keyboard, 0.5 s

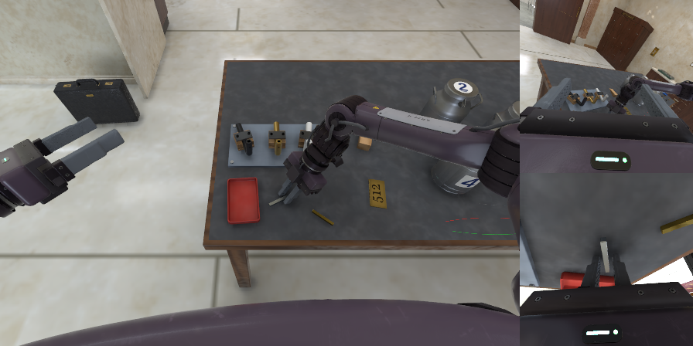R 72 654 352, -44 87 -23, 47 0 -88, 19. L -241 300 269, 65 7 75, 71 -40 -58, 110. Camera 671, 0 84 55, 100 0 0

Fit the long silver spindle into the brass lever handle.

R> r6 x18
